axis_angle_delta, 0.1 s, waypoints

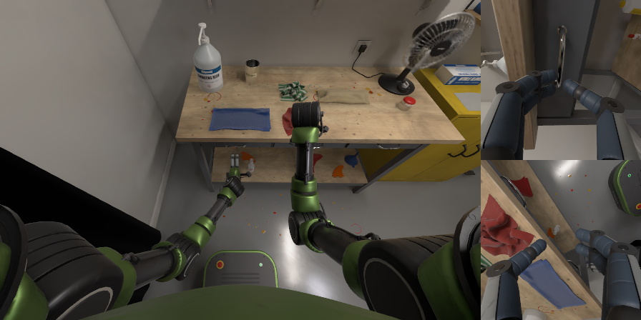R 586 -240 1048, 12 -6 -99, -86 49 -14, 40, tips 0 -29 145, 12 28 146, -12 28 146. L 642 30 804, 100 0 -8, -8 0 -100, 8, tips 0 11 142, 12 -14 144, -12 -14 144. Base. Head 0 58. Camera 103 -1 1645, 53 0 -85, 0 -100 0

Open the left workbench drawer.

right position: 0.0 0.0 0.0; rotation: 0.12 0.56 0.82 0.7; gripper: 4.0; thumb: 0.0 0.0 0.0; index: 0.0 0.0 0.0; middle: 0.0 0.0 0.0
left position: 3.7 -0.1 -0.4; rotation: -0.05 -1.00 -0.03 1.5; gripper: 2.5; thumb: 0.0 1.0 0.4; index: 0.0 -0.7 0.2; middle: 0.0 -0.7 0.2
base: 0.0 0.0 0.0
head: -0.4 -0.1
